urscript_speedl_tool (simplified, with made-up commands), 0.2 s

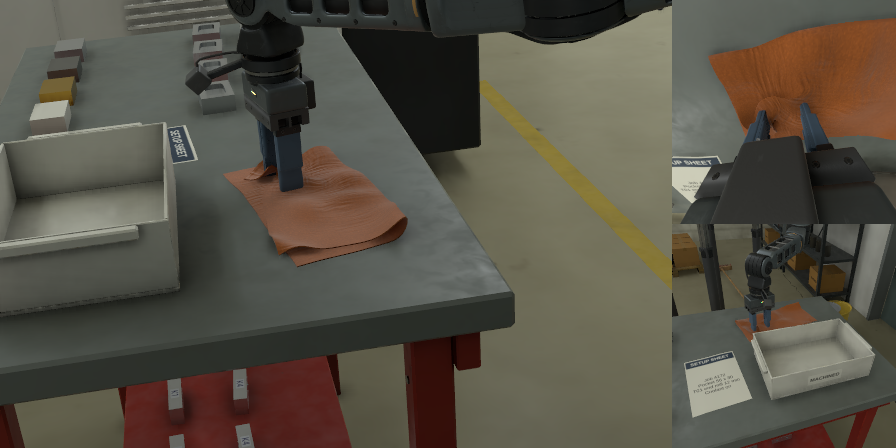R -103 470 1165, 0 100 1, 39 1 -92, 45. Camera 1345, -3 42 91, 100 8 0

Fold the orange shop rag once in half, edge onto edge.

speedl(in_tool([0.017, 0.017, -0.001, 0.02, 0.00, -0.03]), a=5)
rq_move(41)
